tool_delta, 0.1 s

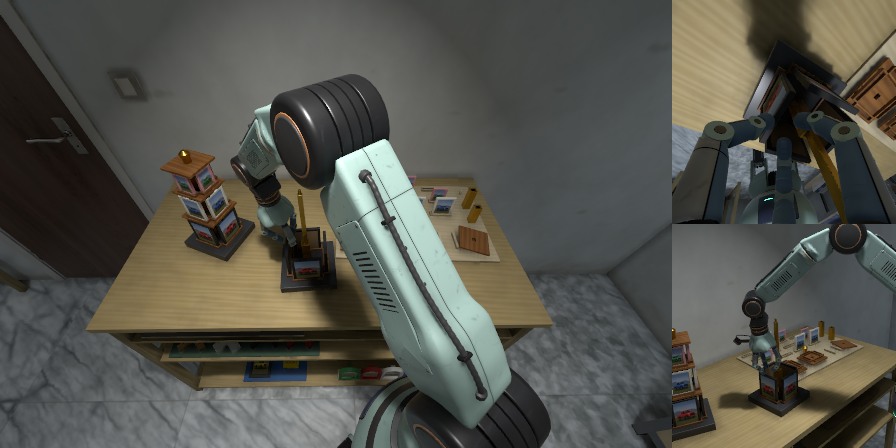R -138 610 511, 16 99 2, 98 -16 7, 26, tips 0 -21 146, 18 10 147, -18 10 146. Base. Head -34 47. Camera 764, 0 73 68, 100 0 0

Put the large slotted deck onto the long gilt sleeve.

R534491477500500500502t500497500i502502500m497502500 B500500500
